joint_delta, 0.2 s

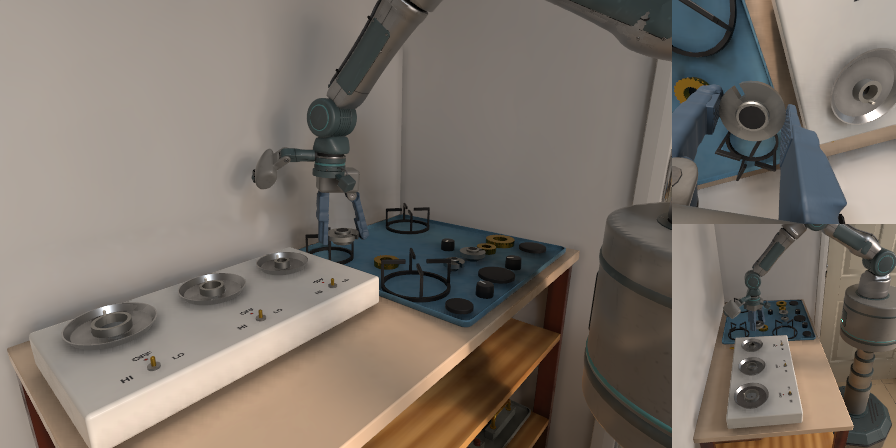R joints -20 53 85 5 38 37, 630 234 98, 3 7 -100, 34 94 7, 70. Torso joints 317. Base. Camera -122 686 387, 81 -51 -28, -54 -84 -3

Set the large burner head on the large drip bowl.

R485493495503517424494 B500500500
